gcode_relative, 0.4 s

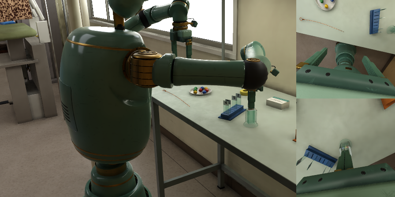R 539 -209 87, 0 0 -100, -37 -93 0, 0. L 403 85 255, 0 0 -100, 0 -100 0, 110. Camera -319 -1151 577, 38 86 -33, 90 -43 -7

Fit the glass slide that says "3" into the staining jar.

T1 G91 G1 X-0.4 Y-0.1 Z4.7 A0.0 B0.0 C0.0 S15.0
